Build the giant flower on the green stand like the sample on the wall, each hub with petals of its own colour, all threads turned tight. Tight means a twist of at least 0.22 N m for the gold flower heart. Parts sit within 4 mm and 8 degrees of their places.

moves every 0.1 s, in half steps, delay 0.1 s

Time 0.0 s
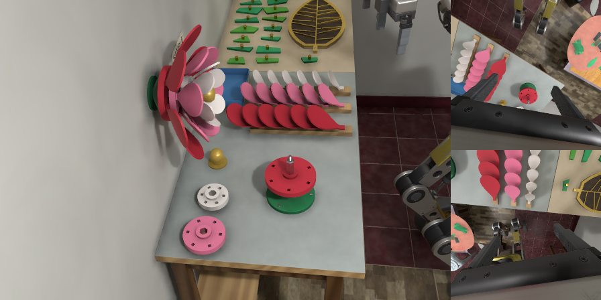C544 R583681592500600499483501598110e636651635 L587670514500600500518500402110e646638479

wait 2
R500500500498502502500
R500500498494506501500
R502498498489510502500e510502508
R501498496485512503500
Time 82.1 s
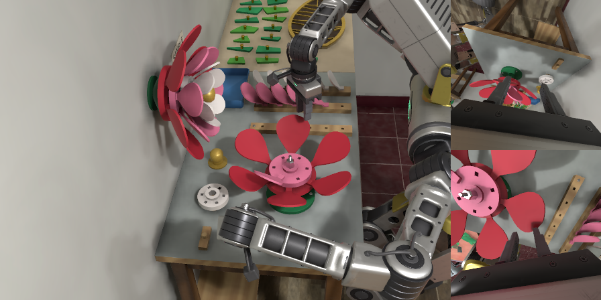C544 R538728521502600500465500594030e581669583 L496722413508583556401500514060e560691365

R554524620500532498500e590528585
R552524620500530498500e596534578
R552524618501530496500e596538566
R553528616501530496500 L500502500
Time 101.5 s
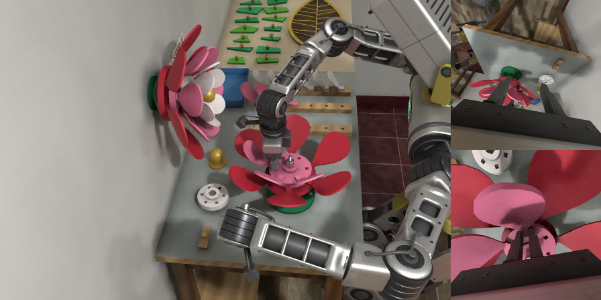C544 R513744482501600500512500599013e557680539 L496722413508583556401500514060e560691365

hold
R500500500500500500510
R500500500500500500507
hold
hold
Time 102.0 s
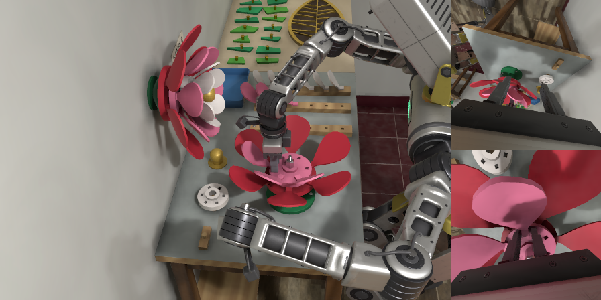C544 R513744482501600500512500599020e557680539 L496722413508583556401500514060e560691365

R500488500
R500468500
R500440500
R502414500e514460493
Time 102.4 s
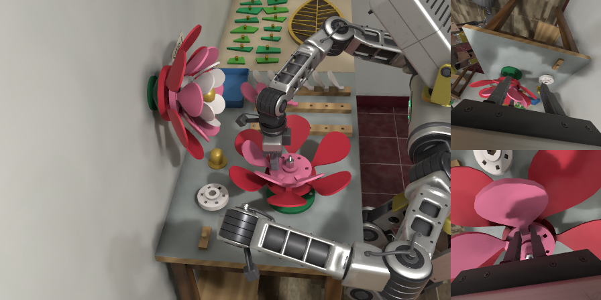C544 R513740482501600500512500599020e557677539 L496722413508583556401500514060e560691365

R505410515498500498500e518456504
R512428541
R518460576500502498500
R524490606
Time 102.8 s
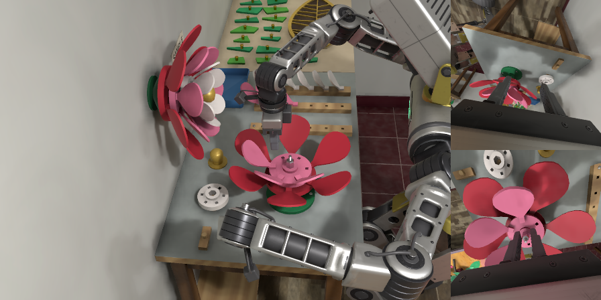C544 R514723488502600499513500599020e562670546 L496722413508583556401500514060e560691365

R529512621500500498511e535494612
R532522626e543500612
R532524626e549508607
R532526628500502498500e554516600
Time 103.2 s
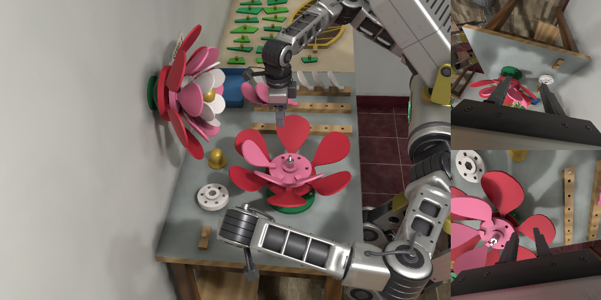C544 R520725514502600500513500599031e570670570 L496722413508583556401500514060e560691365

R532528626e560520593
R530526625e562524583
R532526626500500498500e564526575
R532526626e567528568
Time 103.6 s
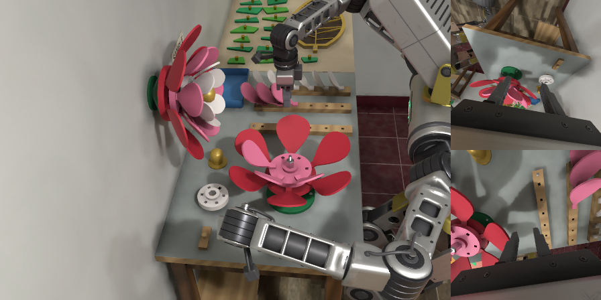C544 R527731541502600499514500599031e584675589 L496722413508583556401500514060e560691365

R531528623500500498500e567530559
R531532621e565532551
R527546610500502498500e557532541
R523562593
